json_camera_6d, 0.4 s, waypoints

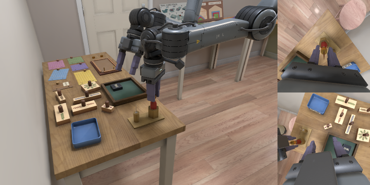R -53 -92 763, -28 95 12, -82 -30 49, 60. L 54 11 703, 3 87 50, -48 45 -75, 28. Base. Camera 463, -3 -86 -50
{"right": {"position": [-0.053, -0.092, 0.763], "rotation": [-0.501, -0.043, -0.865, -0.818, -0.302, 0.489], "gripper": 0.060}, "left": {"position": [0.054, 0.011, 0.703], "rotation": [0.876, 0.219, -0.431, -0.482, 0.447, -0.753], "gripper": 0.028}, "base": [0.000, 0.000, 0.000]}

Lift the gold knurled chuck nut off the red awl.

{"right": {"position": [-0.053, -0.092, 0.763], "rotation": [-0.501, -0.042, -0.864, -0.819, -0.301, 0.489], "gripper": 0.060}, "left": {"position": [0.055, 0.011, 0.704], "rotation": [0.176, 0.485, -0.856, -0.984, 0.114, -0.138], "gripper": 0.028}, "base": [0.000, 0.000, 0.000]}
